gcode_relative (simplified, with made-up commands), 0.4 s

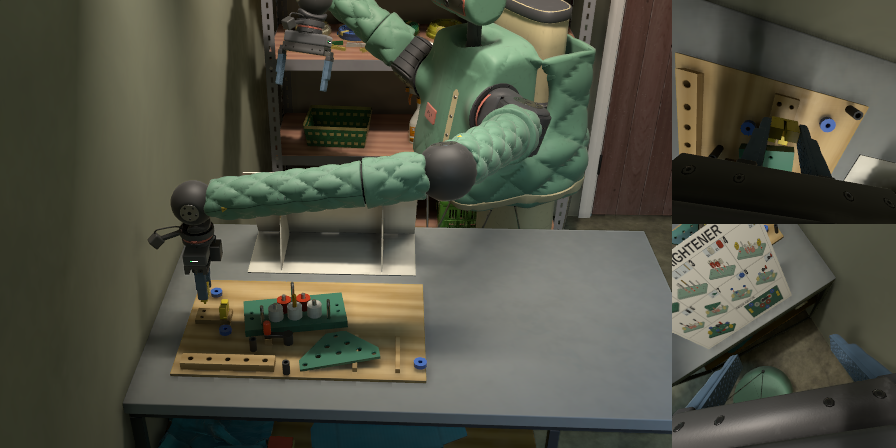R 549 -22 329, 33 27 -90, 64 -77 0, 110. L 953 353 87, 0 0 -100, -46 -89 0, 33. Base. Camera 1323 1780 1140, -36 -77 -53, -90 44 -2

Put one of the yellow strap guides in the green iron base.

T1 G91 G1 X-0.6 Y1.1 Z0.3
T2 G91 G1 X-64.2 Y44.5 Z-0.3 A0.1 B-0.3 C5.4 S28.6
